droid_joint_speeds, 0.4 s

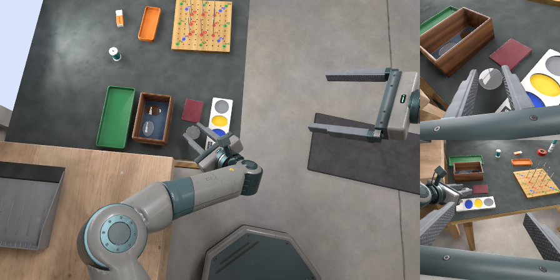R joints 3 67 30 138 -91 76 12, 488 -367 277, 67 45 -59, 53 -85 -4, 125. L joints 92 -9 -122 97 39 -87 -53, 657 -110 30, 80 10 -59, 10 -99 -3, 43. Torso joints 654. Camera 438 -23 875, 20 -13 -97, -56 -83 0

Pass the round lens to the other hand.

[0.67, 0.23, -1.00, -0.03, -0.13, -0.31, 0.25, 0.08, 0.25, 0.10, -0.08, 0.25, -0.01, 0.17, -0.42, 0.70, -0.001]
